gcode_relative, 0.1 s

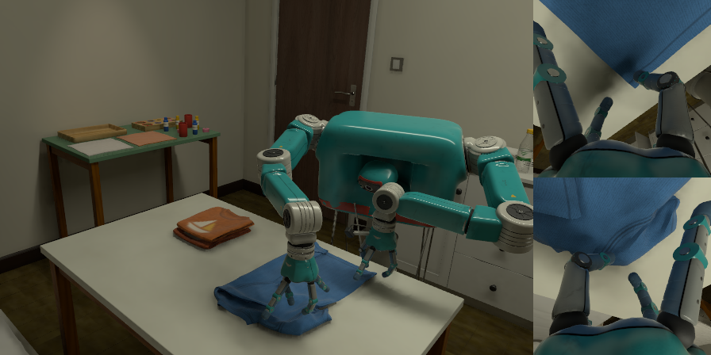R 611 -86 63, 5 3 -100, 45 89 6, 30, tips 0 -22 123, 93 0 112, 0 22 123, -96 0 108. L 328 40 40, -2 -5 -100, -37 -93 5, 43, tips 0 29 124, 96 0 109, 0 -28 124, -96 0 108. Base. Camera 1397 165 655, -87 -37 -33, -41 91 3

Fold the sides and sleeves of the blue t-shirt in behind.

T1 G91 G1 X-6.1 Y6.7 Z2.8 A-0.5 B0.4 C2.4 S29.5
T2 G91 G1 X0.0 Y0.0 Z0.0 A0.0 B0.0 C0.0 S43.5
